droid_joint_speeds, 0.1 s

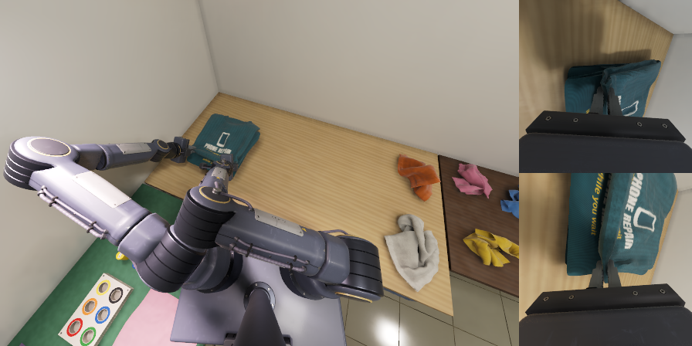R joints -79 89 -44 88 -5 11 162, 487 164 831, 66 0 -75, 75 0 66, 7. L joints 53 51 29 97 -11 4 -146, 563 368 832, 62 -23 -75, 71 -26 66, 7. Torso joints 548. Base. Head 3 60. Camera 39 6 1544, 49 2 -87, 5 -100 0

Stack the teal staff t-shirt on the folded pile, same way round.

[-0.18, 0.16, -0.09, 0.01, 0.10, -0.02, 0.15, 0.96, 0.12, 0.03, 0.05, 0.05, -0.05, -0.03, -0.04, 0.96, -0.001, 0.000, 0.000, 0.00, 0.00, 0.00]
